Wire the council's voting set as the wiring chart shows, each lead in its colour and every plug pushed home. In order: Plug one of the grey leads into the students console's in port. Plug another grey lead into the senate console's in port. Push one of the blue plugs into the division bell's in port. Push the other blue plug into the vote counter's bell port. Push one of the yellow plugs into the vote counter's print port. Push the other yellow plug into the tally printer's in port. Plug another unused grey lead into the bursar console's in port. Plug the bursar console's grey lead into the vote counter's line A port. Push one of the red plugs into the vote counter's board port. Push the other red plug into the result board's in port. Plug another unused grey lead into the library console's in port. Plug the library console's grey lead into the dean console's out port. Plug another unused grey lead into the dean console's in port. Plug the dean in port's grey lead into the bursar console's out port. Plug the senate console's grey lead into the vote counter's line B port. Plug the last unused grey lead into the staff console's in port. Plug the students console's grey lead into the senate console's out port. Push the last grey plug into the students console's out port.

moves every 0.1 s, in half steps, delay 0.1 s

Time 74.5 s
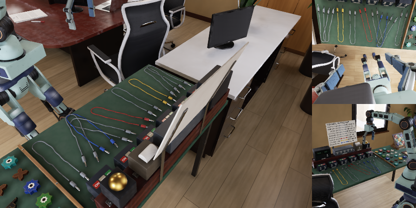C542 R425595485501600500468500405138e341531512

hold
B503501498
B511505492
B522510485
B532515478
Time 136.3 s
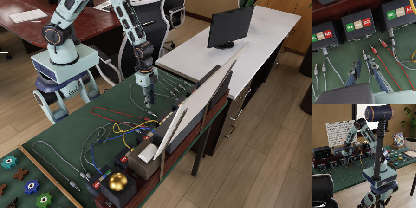C542 R499686461514598489438500421022e444549498

R493548504499494499500
R496548501
R499542501500500500500
R501526499
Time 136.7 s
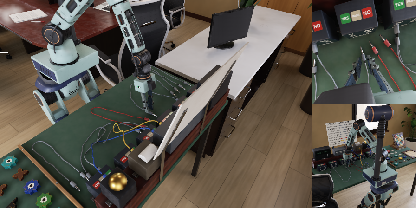C542 R497697462515598489441500419022e448554495

R501512499
hold
hold
R500500500500500500477
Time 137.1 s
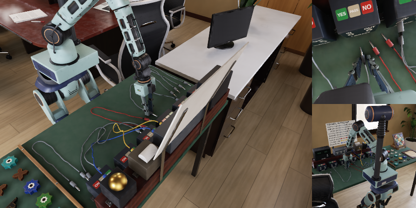C542 R498700461515598489441500419022e450556493

hold
hold
hold
hold
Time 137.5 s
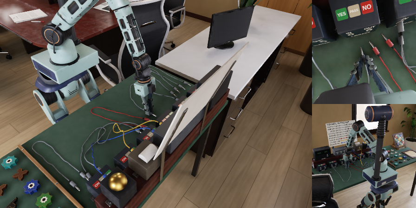C542 R498700461515598489441500419013e450556493

hold
hold
hold
R504478496
R508454489
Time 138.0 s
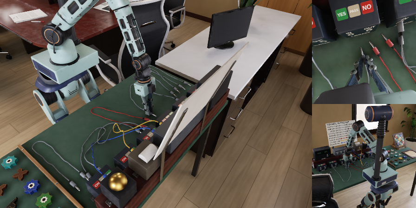C542 R498700461515598489441500419012e450556493

R517434477
R524422467499502501500
R532420461499504501500
R540422456500504500500
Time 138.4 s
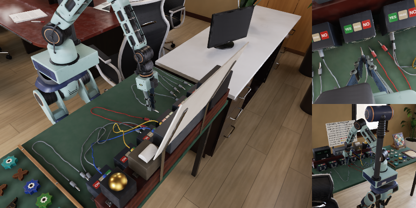C542 R501687457515598489440500420012e445550495

R545434451500504500500
R547446451
R545464457
R541480461
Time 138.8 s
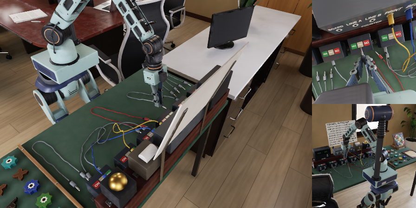C542 R510672447514598488438500421012e444550494

R531492471
R524498481
R517500488
R510500493
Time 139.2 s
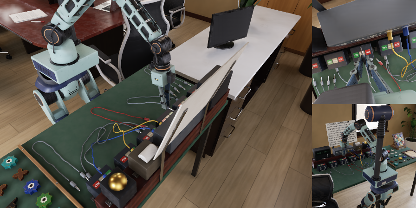C542 R517669440514598488438499421012e447553491

R504500496
R501500499
hold
hold
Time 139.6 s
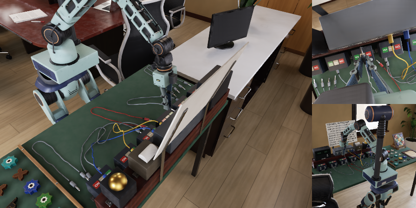C542 R519669439514598488438499421012e448554490

R506498497
R511498491501502499500
R515500487
R518500484
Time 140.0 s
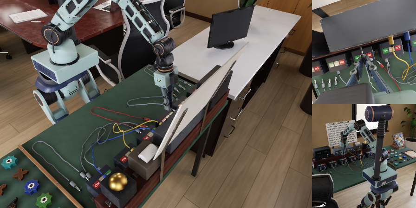C542 R520669438514598489438500422012e448555489

R524500481
R529500478
R534500474
R535500473
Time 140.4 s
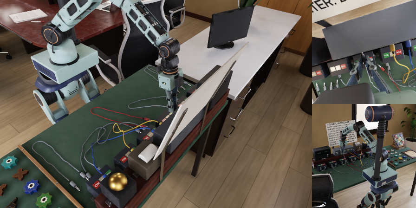C542 R525668434513599489437500422012e451560487

R532500476
R520500486
R513500493e502498510
R506500497
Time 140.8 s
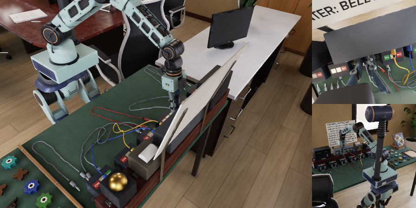C542 R527668432512599490438500422012e454563484

R504500499
hold
hold
R500498500
R497498503499500499510
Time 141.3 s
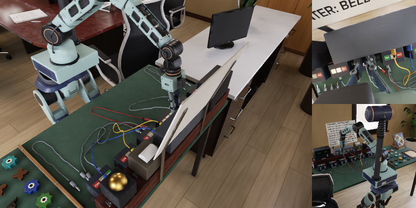C542 R527669432514598489437500422012e453562486

R497498503499500499509
hold
hold
R500498500
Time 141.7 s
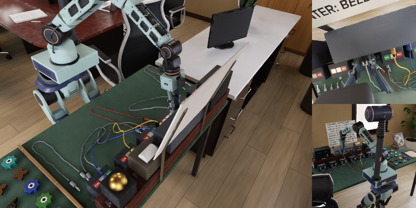C542 R527668433514598489437500422022e453561487

R497482503
R492466506
R468468507500494500500
R442480508500484500500
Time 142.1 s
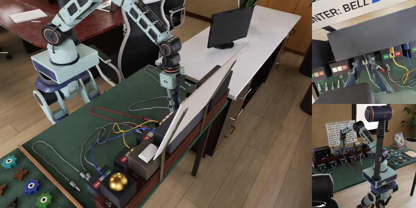C542 R526665433515598488437500422022e451559488

R425498508500476500500
R419512508501470501500
R428526508501468501500
R435538506500468503500
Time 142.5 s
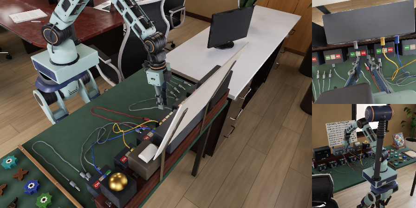C542 R511664435517598491452500412022e440549487

R442552505500468503500
R448562502501470501500
R459564502501478501500
R470558502500488500500
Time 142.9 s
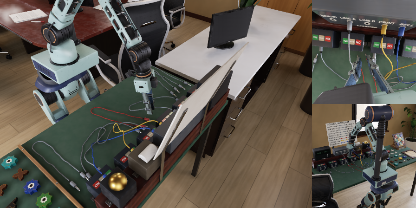C542 R498675436517598495474499403022e435547481

R482546502500494500500
R489530500
R494516500
hold
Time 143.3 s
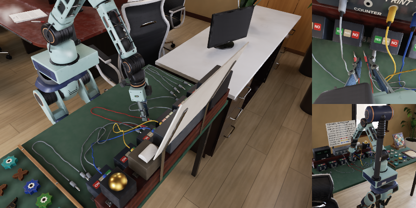C542 R493685436518598496480499402022e436550476

hold
hold
R500514500
R500530500500498500500
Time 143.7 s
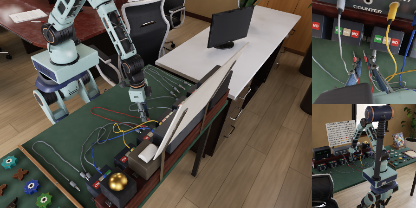C542 R493686437518598496480499402022e437550475

R500544500
R499548499
R499550499
R497544500500498500500
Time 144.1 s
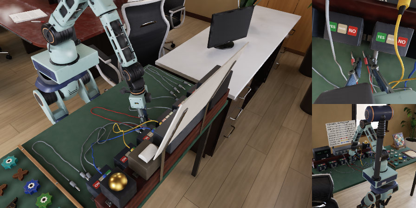C542 R492696436517598496481500402022e440555472

R486526503
R476508505
R476502505
R487502502
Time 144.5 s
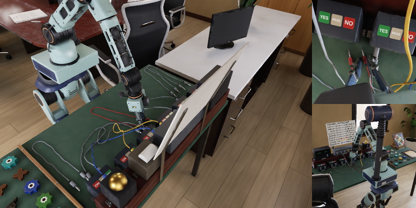C542 R489700437518598496482499402021e441558468

hold
hold
R496502499500500500490
R497502500500502500490
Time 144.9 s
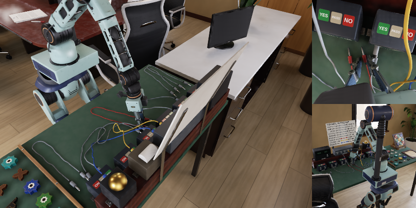C542 R489700437518598496482499402021e440557468

R499502499500502500481
hold
hold
hold
